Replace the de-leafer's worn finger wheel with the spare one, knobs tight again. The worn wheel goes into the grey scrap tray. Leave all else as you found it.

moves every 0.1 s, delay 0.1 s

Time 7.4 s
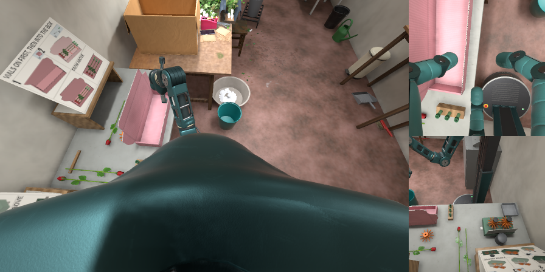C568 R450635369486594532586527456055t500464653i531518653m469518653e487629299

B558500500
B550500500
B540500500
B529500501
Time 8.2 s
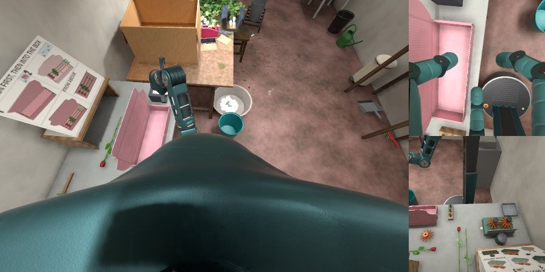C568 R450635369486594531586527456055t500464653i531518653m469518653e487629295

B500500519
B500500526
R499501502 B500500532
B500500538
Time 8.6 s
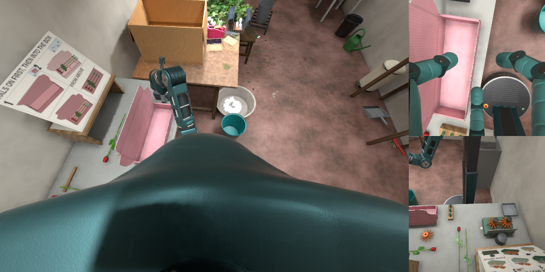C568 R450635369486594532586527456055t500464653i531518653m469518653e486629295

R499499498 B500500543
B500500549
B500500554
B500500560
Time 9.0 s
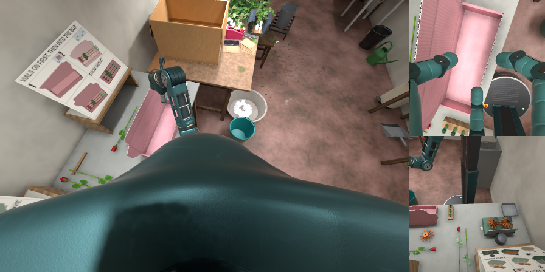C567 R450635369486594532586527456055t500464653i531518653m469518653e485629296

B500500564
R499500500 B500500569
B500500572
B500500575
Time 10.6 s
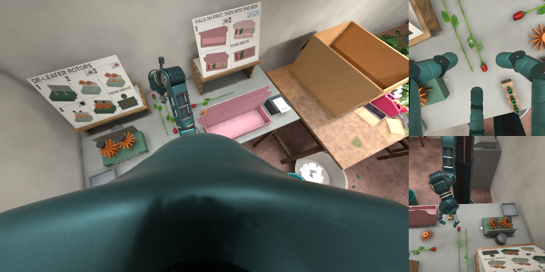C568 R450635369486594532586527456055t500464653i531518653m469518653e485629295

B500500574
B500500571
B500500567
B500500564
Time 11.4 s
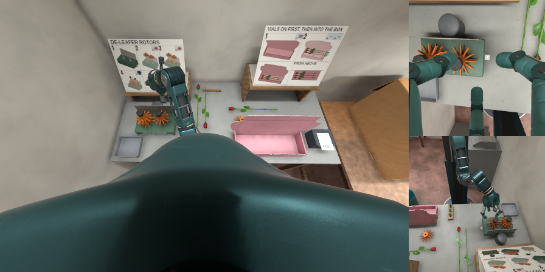C568 R450635369486594532586527456055t500464653i531518653m469518653e486630295

B500500536
B500500530
R501500500 B500500523
B500500517
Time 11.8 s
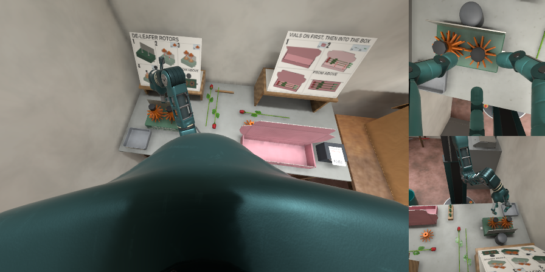C567 R450635369486594532586527456055t500464653i531518653m469518653e487630296

R501500501 B500500510
hold
hold
B500500500
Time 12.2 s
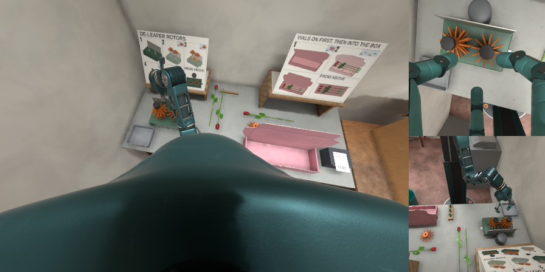C568 R450635369486594532586527456055t500464653i531518653m469518653e487629296

R500503500
R500508500e500508500
R500513500e500514501
R500513500e499514501
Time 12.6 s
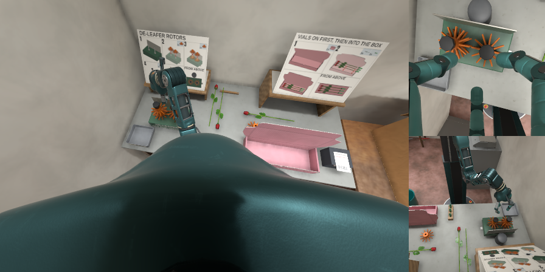C567 R450635369486594532586527456055t500464653i531518653m469518653e487630296

R500506500e500507501
hold
hold
hold
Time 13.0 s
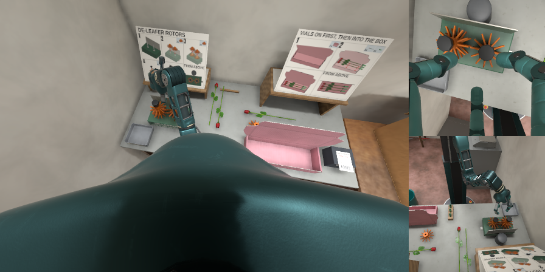C568 R450635369486594532586527456055t500464653i531518653m469518653e487629296

hold
R500510502496506499500t500502500i498499500m502499500
R501520504492511499500t500504499i495497499m505497499
R501526505491514499500t500502500i499499500m501499500
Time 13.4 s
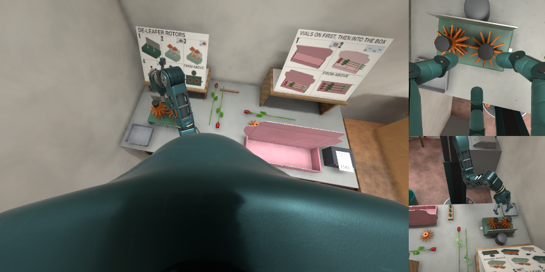C567 R450639369489596527582524448052t500466653i530517652m470517652e486629296

R501527505490516499500
R501528504489516498500t500499500
R501527505490516498500
R501527505490516498500
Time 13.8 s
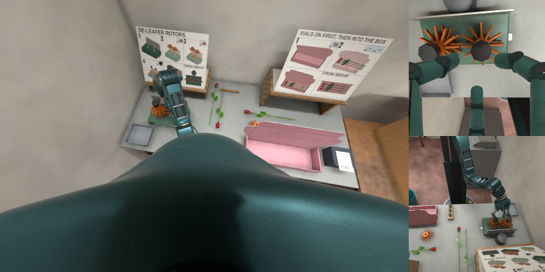C567 R451651371497599513568512427051t500466652i529517652m471517652e484628297

R501526504490515499500
R501522504492513499500
R501518503494510499500
R501516501
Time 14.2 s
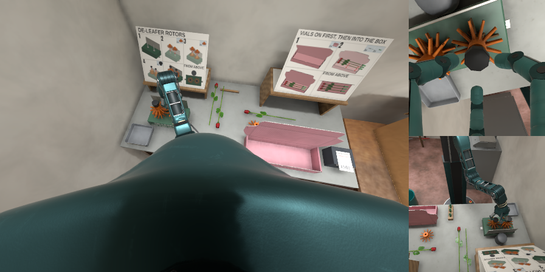C568 R452661372500600501552501415051t500466652i530517652m470517652e482626299

R501515500
R500515500500501500500
R500514500
R500509500
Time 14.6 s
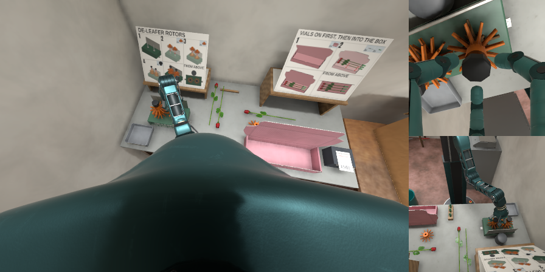C567 R452667373500600500551500414051t500466652i530517652m470517652e483627298

hold
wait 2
Rt500505500i496498500m504498500
hold
Ri496497500m504497500
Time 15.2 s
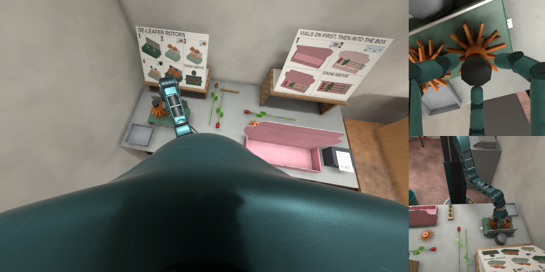C567 R452668373500600500551500414047t500468652i528516652m472516652e483627298

Rt500504500i496498500m504497500
Rt500504500i496498500m504498500
Rt500505500i496498500m504497500
Rt500499500i496497500m501500500
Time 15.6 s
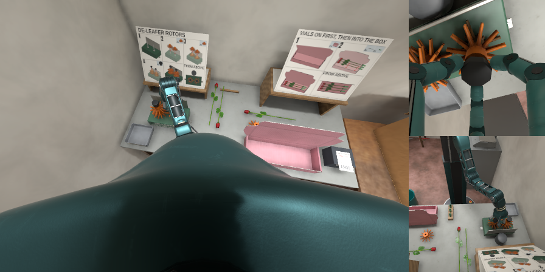C568 R452668373500600500551500414038t500472653i524514653m476514653e483627298

Rt500505498i493496497m507496497
Rt500515494i483490491m518490491
Rt500519492i479488488m522487488
R500500500500497500500i480489490
R499500500500494500500t500517493m520488490
R499500501500483500500t500518493i479488489m522487489
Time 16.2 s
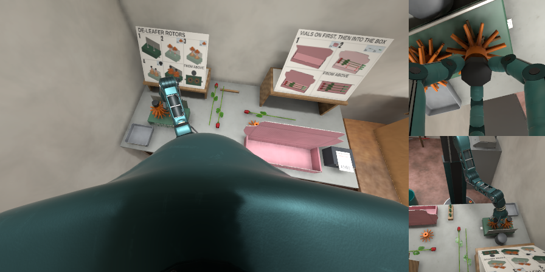C568 R452668373500600500553500415035t500473652i522513652m478513652e483627298

R499500500500466500500t500520491i476486486m524486486
R500500500500452500500t500522489i474485484m527484484
R500500501500446500500t500523489i473484483m528484483
R500500501500444500500
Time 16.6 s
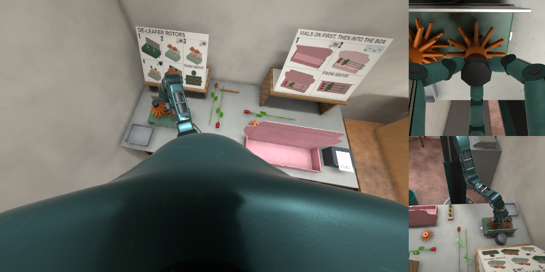C568 R452668373501600500588500453034t500474652i522512652m478513652e485624304

R500500500500443500500t500521491i475485486m525485486
R500500500499443500500t500523489i473484483m528484483
R499500501499444500500
R499500500499448500500
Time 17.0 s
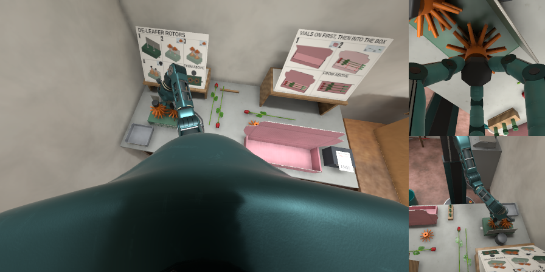C568 R452668373500600500594499535034t500474652i522512652m478513652e483612316

R499500500500454500500
R499500500500459500500
R499500500500472500500
R499500500500487500500
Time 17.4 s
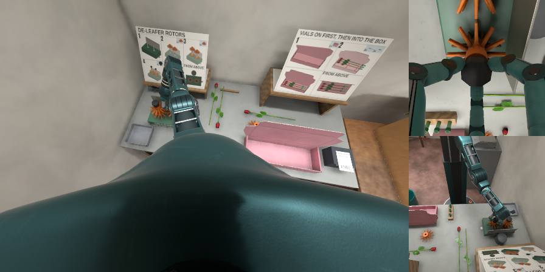C568 R452668373500600500554500584034t500474652i522512652m478513652e478596326

hold
hold
Rt500521491i475485486m525485486
R499500500500502499500t500510497i488493495m512493495
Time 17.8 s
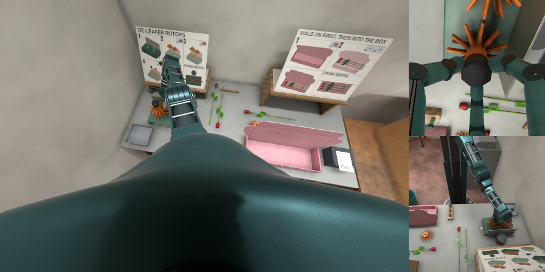C568 R452668373500600500548500588034t500474652i522512652m478513652e478594327

R500500499500504499500t500499500i500500501m500500501
R500500499501509500500i501500500m499500500
R500501500501524500500t500498499i501501499m499501499
R500501500500540500500t500498500i501501499m499501499
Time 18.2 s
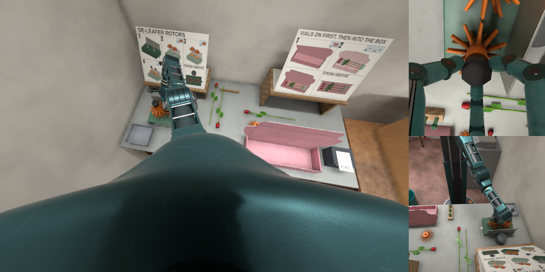C568 R452668373500600500557500582038t500472652i524514653m476514653e480601323

R501501500500550500500t500497500i502501500m499501500
R501501500501555500500t500499500m499501500
R500500500501556500500i502501500
R500500499500556500500t500499500i502501500m498501500
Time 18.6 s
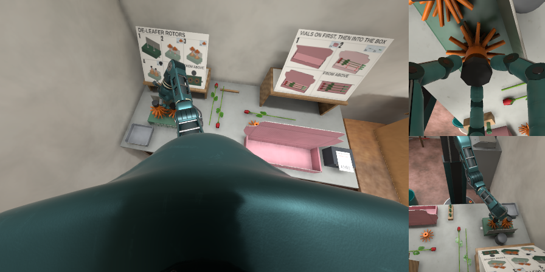C568 R452668373501600500598499522042t500470652i525514652m474515652e485617311

R499500499500556501500i502501500
R499500499501556500500
R500500499501556500500
R500500499501554500500
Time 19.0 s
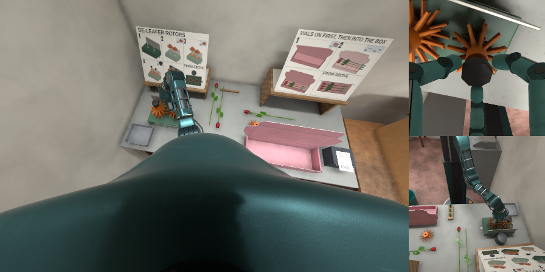C567 R452668373500600500582500442045t500469652i527516652m473516652e484626300

R499500500501535500500
R499501500500514500500
hold
hold
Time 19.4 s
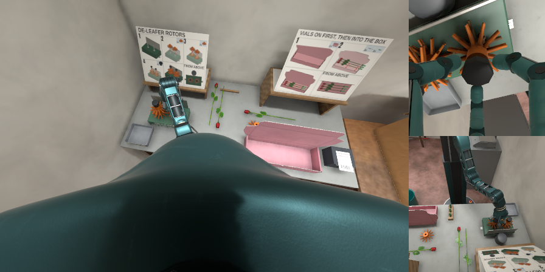C567 R452668373500600500551500414046t500469652i527516652m473516652e483627298

Rt500501500i499499500m501499500
R500499500500499500500t500504500i496498500m504498500
hold
R500500500500499500500t500504500i496498500m504498500
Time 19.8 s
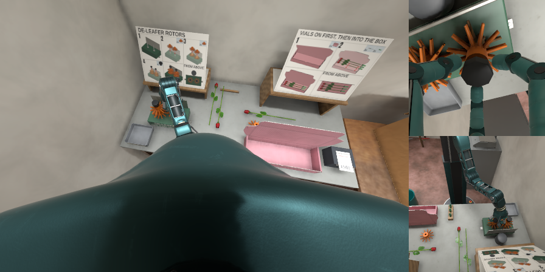C567 R451668373500600500551500414041t500471652i525515652m475515652e483627298

R500500500500496500500t500504500i500500501m504498500
R500500500500491500500t500499500i499499499m501499499
R501500500500476499500t500505498i491495496m508496497
R501501500500459499500t500510496i485491493m513492494
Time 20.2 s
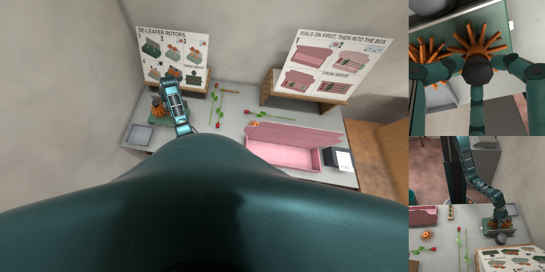C567 R451668373500600500560500420038t500472652i525514653m476514652e484627299

R501500500500449500500t500511496m514492494
R500500500499445501500t500512495i485491493m515491493
R500500501499444500500t500513495i483490492m516491492
R500500501499443500500t500514495i482489492m517490492
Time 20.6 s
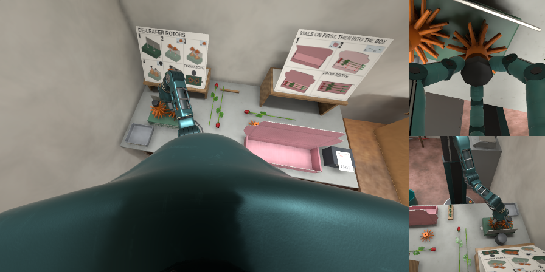C567 R452668373501600500598499483035t500474651i523513652m478513652e485620308

R500500501500444500500
R500500501499445501500
R500500501499450500500
R500500501499456500500
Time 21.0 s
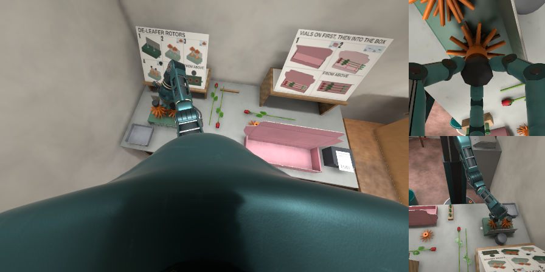C567 R452668373500600500575500566035t500474652i523513652m478513652e482606321

R499500501500464500500
R499500500500479499500
hold
hold
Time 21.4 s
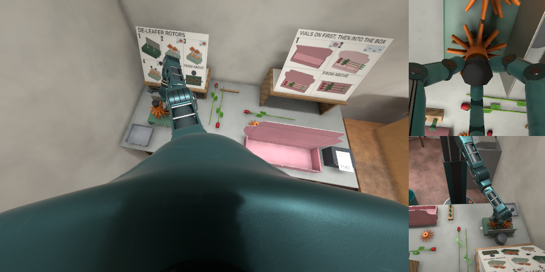C567 R452668373500600500549500587035t500474652i523513652m478513652e478595326

Rt500512495i484490493m516491493
R500500500500501500500t500506498i493496497m507496497
R500500500500504500500t500499500i500500501m499500500
R500500500500509500500i501500500
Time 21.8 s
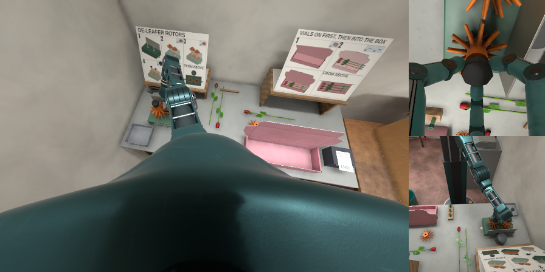C567 R452668373500600500551500586037t500473652i523513652m477513652e478596326

R500500501500524499500t500498500i501501500m499501500
R500501501500539499500t500498500i502501500m499501500
R500501500500549500500t500498500i502501500m498501500
R501500499500554501500
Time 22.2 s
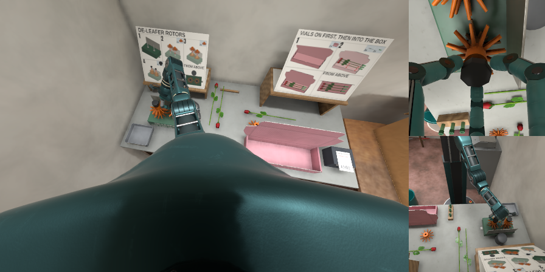C568 R452668373501600500586499550042t500471652i525514652m474515652e483609318

R501500498500556501500
R500500499500556500500i501501500
R499500499500556500500t500499500m499500500
R499500499501556500500i501501500
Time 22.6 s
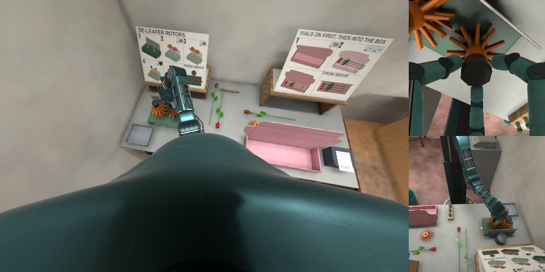C567 R452668373500600499595500470044t500470652i526515652m474515652e485622306

R500501499501556500500t500499500
R500500500500553500500t500499500
R499500500501535500500
R499500500501514500500m499500500
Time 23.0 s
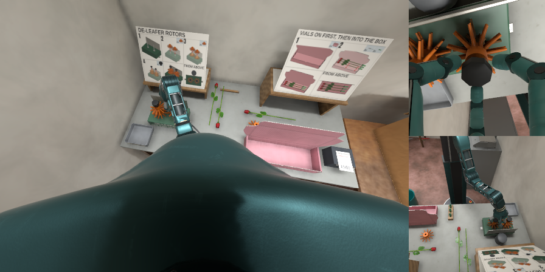C567 R452668373499600500553501415045t500469652i527516652m473515652e483627298

hold
hold
Rt500502500i498499500m502499500
Rt500504500i496498500m504498500
Rt500504500
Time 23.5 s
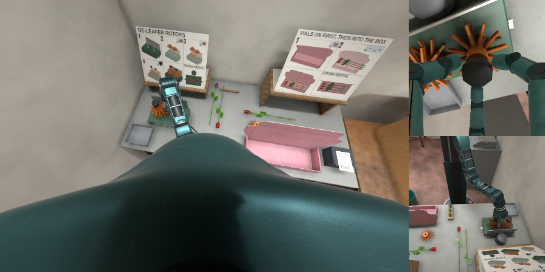C568 R451668373500600501551501414042t500470652i525515652m474515652e483628298

R500500500499499499500t500504500i496498500m504498500
R500500500499496500500t500504500i499500500m504498500
R500500500500491500500t500501500i498499499m501499499
R501500500500476500500t500505498i491495496m508495496
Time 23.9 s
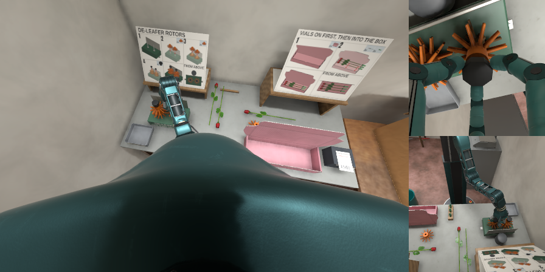C568 R452668373500600500560500420038t500473653i524514653m476514652e483627298

R501500499500459500500t500511496i484491493m515491493
R500500500500449500500t500513495i483490492m516491493
R500500500500445500500t500514494i482490492m517490492
R500500500500444500500t500514494i481489491m518490492
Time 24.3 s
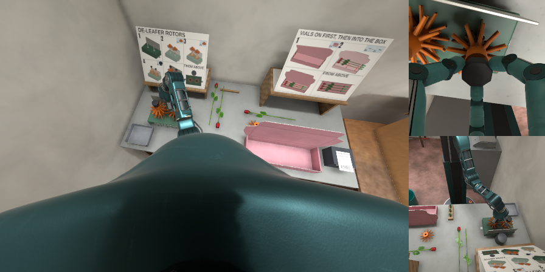C568 R451668373501600500596499473035t500474652i523513652m478513652e485623305

R500500500499444500500
R500500501499444500500
R500500501499445500500
R500500500500450501500
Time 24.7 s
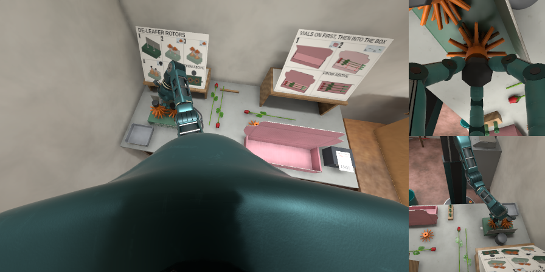C567 R452668373501600500585499552035t500474652i522513652m478513652e483609318

R500500501500456500500
R500500500500464500500
R500500500500480500500
hold
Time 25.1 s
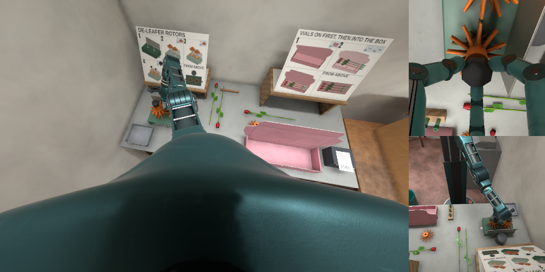C568 R452668373500600500549500587035t500474652i522513652m478513652e478596326

hold
Rt500513495i484490493m516491493
R500500500500501500500t500506498i492496497m507496497
R500500500500503500500t500499500i499500500m500500501
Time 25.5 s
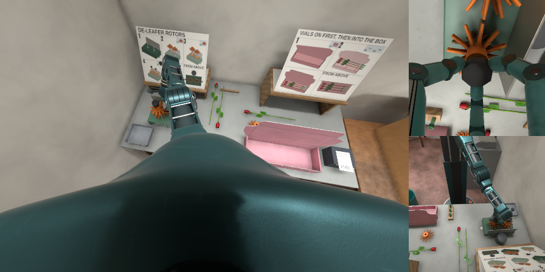C567 R452668373500600500549500587035t500474652i523513652m477513652e478596326

R500500500500509500500t500499500i501500500m499500500
R500500500500524500500t500498500i501501500m499501500
R500501500500540500500t500498500i502501500m499501500
R501501500500550500500t500497500i502501500m498501500
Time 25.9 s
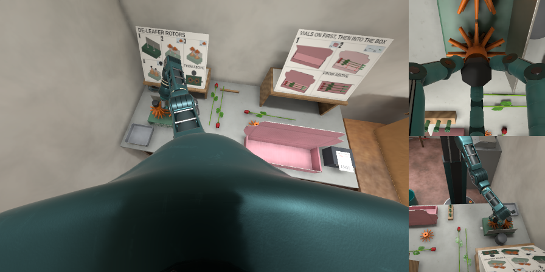C568 R452668373500600500575499566040t500471652i524514652m475514653e481606321

R501500500500554500500t500498500i502501500
R500500499500555501500
R499500499501556501500i501501500
R499500499500556500500i501501500
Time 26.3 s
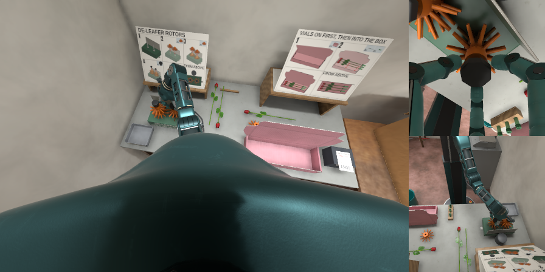C567 R452668373500600500598500480044t500469652i526515652m474515653e485620308

R500500499500556500500t500499500m499501500
R500500499500556500500
R499500499501553500500
R499500500501535500500
